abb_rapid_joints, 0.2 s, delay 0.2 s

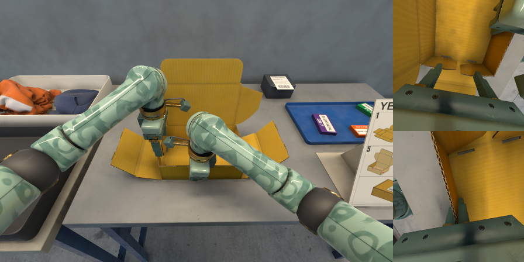R joints 49 7 -55 95 92 -133 21, 431 6 22, 2 14 -99, 100 0 2, 3. L joints 65 19 -54 88 111 -140 14, 513 111 89, 1 -1 -100, -100 5 -1, 75. Torso joints 340. Base. Head 0 46. Camera 142 -1 518, 70 0 -72, 0 -100 0
T_ROB_R: MoveAbsJ [48.8,7.0,-54.7,95.2,92.0,-132.6,21.5], vmax, fine, tool0;
T_ROB_R: g_MoveTo 2.7;
T_ROB_L: MoveAbsJ [65.0,18.9,-54.5,87.5,111.0,-139.8,14.3], vmax, fine, tool0;
T_ROB_L: g_MoveTo 75.4;
Set_torso [340.0];
Set_base [0.0,0.0,0.0];
Set_head [-0.1,45.8];

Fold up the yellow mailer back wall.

T_ROB_R: MoveAbsJ [48.7,6.6,-55.0,94.2,91.6,-132.4,21.6], vmax, fine, tool0;
T_ROB_R: g_MoveTo 25.8;
T_ROB_L: MoveAbsJ [64.5,18.4,-54.3,86.1,110.4,-139.6,13.2], vmax, fine, tool0;
T_ROB_L: g_MoveTo 76.1;
Set_torso [338.8];
